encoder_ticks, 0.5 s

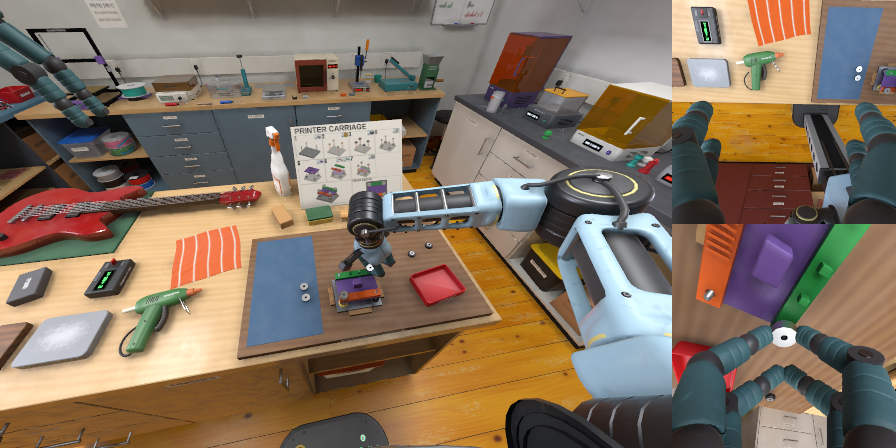R joints 95 39 -108 111 -104 86 -136, 456 -176 954, 14 -25 -96, 88 48 0, 14, tips 19 -15 130, 19 16 131, -19 5 127, -19 -6 127. L joints 153 30 -139 59 -42 111 -75, 475 303 1351, 0 0 -100, 0 -100 0, 112, tips 19 66 131, 19 -66 131, -19 -66 131, -19 66 131. Torso joints 747. Base. Head -10 45. Camera 133 -14 1449, 69 -12 -71, -17 -98 0
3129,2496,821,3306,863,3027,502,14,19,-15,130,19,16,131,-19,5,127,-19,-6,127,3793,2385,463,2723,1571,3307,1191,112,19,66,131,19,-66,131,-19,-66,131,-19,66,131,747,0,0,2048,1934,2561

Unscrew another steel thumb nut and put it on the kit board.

3150,2547,794,3370,801,2933,174,0,19,-1,124,18,-6,121,-19,-4,122,-19,4,122,3793,2384,463,2723,1570,3306,1190,112,19,66,131,19,-66,131,-19,-66,131,-19,66,131,747,0,0,2048,1934,2561
